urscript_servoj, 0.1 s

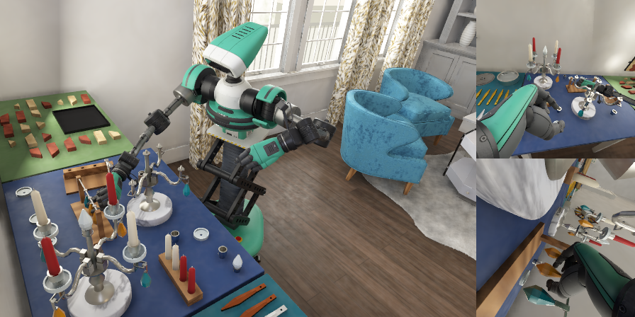R joints 69 9 -52 50 16 -20 -45, 819 -58 87, 88 -31 -35, 34 94 0, 15, tips 14 26 124, 15 68 126, 6 44 74, -10 41 66, -21 39 59. L joints 104 71 -67 70 126 -81 8, 551 371 342, -13 -68 -72, -98 19 0, 14, tips 15 -26 124, 16 -68 126, 6 -43 74, -10 -40 66, -21 -39 59. Torso joints 202. Base. Camera 1327 809 891, -73 -43 -52, -55 83 9
servoj([1.2093, 0.1511, -0.9122, 0.8657, 0.2765, -0.3550, -0.7883]) # right
rq_move(215) # right
set_thumb([0.014, 0.026, 0.124]) # right
set_index([0.015, 0.068, 0.126]) # right
set_middle([0.006, 0.044, 0.074]) # right
set_ring([-0.010, 0.041, 0.066]) # right
set_little([-0.021, 0.039, 0.059]) # right
servoj([1.8179, 1.2426, -1.1731, 1.2179, 2.1906, -1.4079, 0.1423]) # left
rq_move(217) # left
set_thumb([0.015, -0.026, 0.124]) # left
set_index([0.016, -0.068, 0.126]) # left
set_middle([0.006, -0.043, 0.074]) # left
set_ring([-0.010, -0.040, 0.066]) # left
set_little([-0.021, -0.039, 0.059]) # left
set_torso([0.202])
set_base([0.000, 0.000, 0.0000])

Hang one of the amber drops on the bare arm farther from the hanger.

rq_move(229) # right
set_thumb([0.014, 0.031, 0.124]) # right
set_index([0.015, 0.062, 0.126]) # right
rq_move(215) # left
set_index([0.015, -0.068, 0.126]) # left
set_middle([0.006, -0.044, 0.074]) # left
set_base([0.000, 0.000, 0.0002])
